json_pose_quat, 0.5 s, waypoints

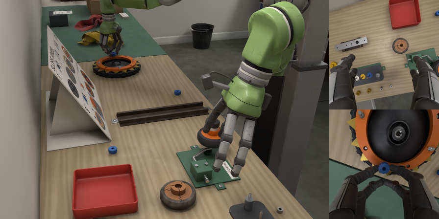R 467 -540 874, -1 0 -100, 91 42 -1, 20, tips 18 -18 147, 18 18 146, -18 6 142, -18 -8 143. L 399 527 1030, 32 -1 -95, -26 -96 -8, 126, tips 18 74 147, 18 -74 147, -18 -74 147, -18 74 147. Base. Camera 677 1061 1438, -25 -84 -48, -96 28 1
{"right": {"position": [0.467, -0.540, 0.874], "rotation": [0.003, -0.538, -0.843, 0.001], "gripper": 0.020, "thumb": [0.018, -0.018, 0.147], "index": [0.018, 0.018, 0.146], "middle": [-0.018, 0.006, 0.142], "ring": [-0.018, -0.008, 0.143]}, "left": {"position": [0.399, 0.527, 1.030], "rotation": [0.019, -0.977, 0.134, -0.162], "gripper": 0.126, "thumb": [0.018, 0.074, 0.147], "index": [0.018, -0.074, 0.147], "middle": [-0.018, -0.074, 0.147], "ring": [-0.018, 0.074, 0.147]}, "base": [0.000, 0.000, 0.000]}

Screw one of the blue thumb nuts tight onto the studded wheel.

{"right": {"position": [0.449, -0.537, 0.874], "rotation": [0.000, -0.893, -0.449, 0.001], "gripper": 0.005, "thumb": [0.018, -0.009, 0.144], "index": [0.018, 0.007, 0.142], "middle": [-0.018, 0.005, 0.143], "ring": [-0.018, -0.007, 0.142]}, "left": {"rotation": [0.018, -0.977, 0.134, -0.162]}}
